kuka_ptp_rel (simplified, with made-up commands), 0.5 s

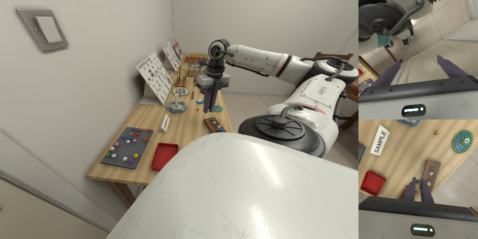R joints 78 114 -69 108 -82 97 37, 239 -571 143, 0 1 -100, -66 -75 -1, 16. L joints 21 116 29 136 -35 101 -126, 195 285 290, 0 0 -100, 0 100 0, 128. Torso joints 287. Base. Head -60 39. Camera 113 -74 487, 39 -67 -63, -87 -50 0

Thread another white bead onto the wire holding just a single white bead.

R: PTP_REL {A1 1.47, A2 4.37, A3 -4.61, A4 -6.08, A5 -1.31, A6 -2.00, A7 -10.85}
R: GRIP(13.7)
L: PTP_REL {A1 0.08, A2 -0.25, A3 -0.17, A4 0.22, A5 -0.18, A6 -0.03, A7 0.10}
SET_torso({t1 1.2})
